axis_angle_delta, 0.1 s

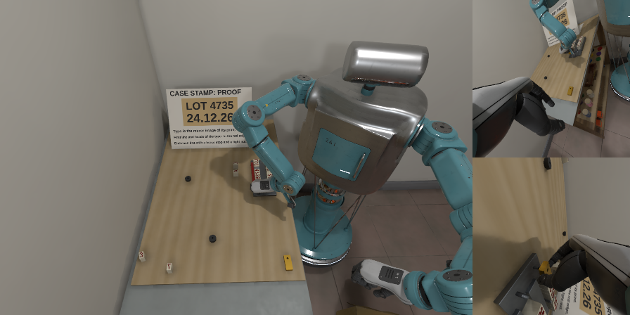R 377 -211 57, -48 -42 -77, 67 -74 -1, 10, tips 15 29 124, 16 62 125, 6 45 63. L 586 259 261, -2 2 -100, -6 100 2, 21, tips 15 -22 125, 15 -72 126, 7 -43 74. Base. Camera 940 154 925, -53 -46 -72, -64 76 -1

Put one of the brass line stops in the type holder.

right position: -0.1 -0.1 -0.1; gripper: 0.0; thumb: 0.1 1.5 -0.4; index: 0.2 -1.4 -0.5; middle: 0.0 0.0 0.1
left position: 0.0 0.0 0.0; gripper: 2.1; thumb: 0.0 0.0 0.0; index: 0.0 0.0 0.0; middle: 0.0 0.0 0.0
base: 0.0 0.0 0.0
